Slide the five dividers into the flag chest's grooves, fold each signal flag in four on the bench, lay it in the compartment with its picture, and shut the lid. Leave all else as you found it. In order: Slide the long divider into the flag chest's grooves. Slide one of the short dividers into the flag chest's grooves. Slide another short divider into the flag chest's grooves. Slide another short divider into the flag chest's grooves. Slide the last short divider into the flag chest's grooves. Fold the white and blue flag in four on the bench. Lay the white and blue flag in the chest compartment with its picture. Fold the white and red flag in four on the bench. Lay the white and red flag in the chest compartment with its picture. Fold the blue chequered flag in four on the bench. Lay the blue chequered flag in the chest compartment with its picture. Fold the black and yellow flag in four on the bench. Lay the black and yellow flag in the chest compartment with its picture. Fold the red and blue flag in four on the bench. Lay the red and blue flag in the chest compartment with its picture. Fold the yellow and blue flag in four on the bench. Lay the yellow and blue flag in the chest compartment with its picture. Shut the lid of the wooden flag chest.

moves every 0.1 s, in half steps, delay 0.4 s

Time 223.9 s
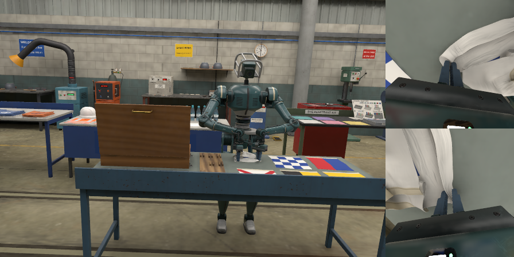C512 R591674772500600500500500400009e525605805 L632674779499600500425499567005e700609809

hold
hold
hold
R499508502502500501500 L502508501
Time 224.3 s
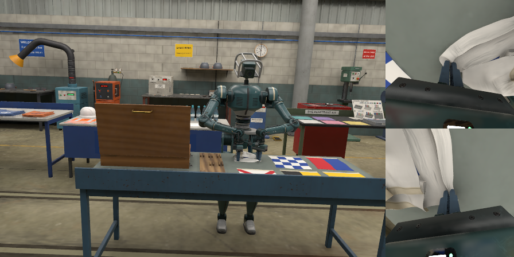C512 R591674772501600500500500400003e524605805 L632674779499600500425499567005e700608809

hold
R499506502 L502506501
hold
hold
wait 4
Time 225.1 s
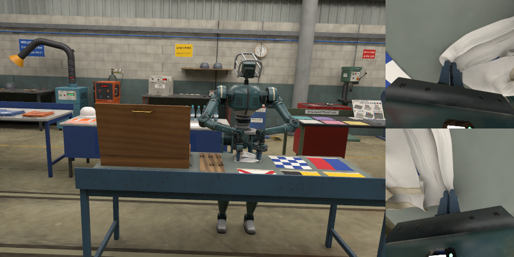C512 R591674772500600500501500400002e524605805 L632674779499600500425500567005e700608809

hold
hold
hold
hold
R499508502
hold
R499506502
L502508501
hold
L502506501
hold
hold
hold
hold
hold
R499508502
hold
R499506502
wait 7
R500508500
hold
R499506502
L502508501
hold
hold
L502506501
hold
hold
R499500502 L503504499501504498500
R497492501 L504500500501510498500
R498482499 L505494498500516500495
R498472499 L504486495500520500500
R498464499 L504480491499526497500
R498460499 L506478492499530497500
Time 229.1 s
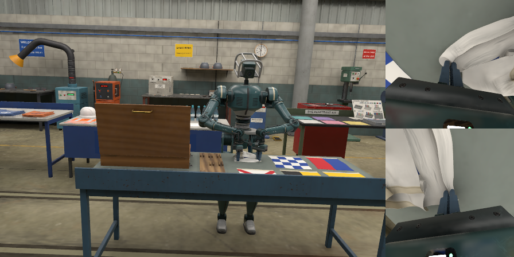C512 R590673773500600500501500400002e524604805 L632674779500600500428500569004e700608808

R496456500 L506478492500532500500
R496456500501500503500 L508478493500532500500
R497458501 L506476492500534500500
R500456500 L504476491500534500500
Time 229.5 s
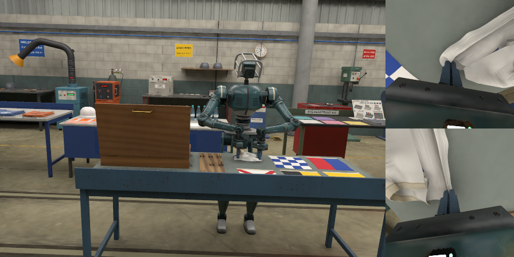C512 R590665772501600500501500400002e522602804 L633670777500600500442500581002e701605807

R500458500497500501500 L504474491501532498500
R498456499494500499500 L504474493501532498500
R498456499494500499500 L505472494500532500500
R500456500494500499500 L505468494500532500500
